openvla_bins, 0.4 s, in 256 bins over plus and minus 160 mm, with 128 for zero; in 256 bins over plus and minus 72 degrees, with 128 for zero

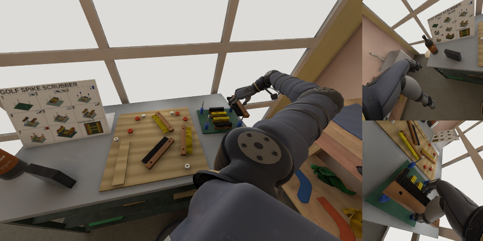R 349 -96 769, -2 51 86, -100 6 -6, 58, tips 16 8 124, 24 82 125, 7 82 125, -10 43 56, -22 42 51. L -463 177 23, 0 71 70, 79 43 -44, 96, tips 15 12 123, 21 -106 124, 4 -106 125, -13 -107 122, -28 -104 102. Base. Head -52 44. Camera 604, 0 -71 -70

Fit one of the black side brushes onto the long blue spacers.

128 133 132 128 128 128 115 128 128 128 128 128 128 128 128 128 128 128 128 128 128 128 128 128 128 128 128 128 255 128 128 128 128 128 128 128 128 128 128 128 128 128 128 128 128 128 128 128 128
